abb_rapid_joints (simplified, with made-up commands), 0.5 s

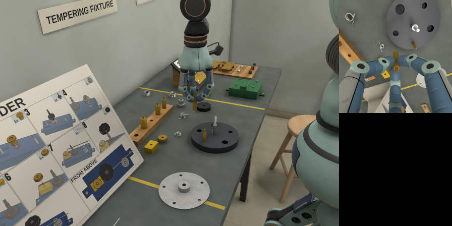R joints -16 7 123 -4 42 -106, 353 102 995, 1 0 -100, -57 82 -1, 7, tips 0 -10 146, 11 6 146, -11 6 146. Torso joints 276. Base. Camera 78 790 1357, 40 -77 -49, -90 -44 -4
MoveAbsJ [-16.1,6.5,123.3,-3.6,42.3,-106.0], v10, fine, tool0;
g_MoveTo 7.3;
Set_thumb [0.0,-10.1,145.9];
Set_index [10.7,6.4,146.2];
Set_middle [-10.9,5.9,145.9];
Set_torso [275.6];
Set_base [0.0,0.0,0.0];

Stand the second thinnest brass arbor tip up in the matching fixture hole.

MoveAbsJ [-12.0,0.1,142.8,-3.4,29.4,-112.0], v300, fine, tool0;
g_MoveTo 0.0;
Set_thumb [0.0,-4.9,143.5];
Set_index [3.6,2.3,142.4];
Set_middle [-3.9,2.2,142.2];
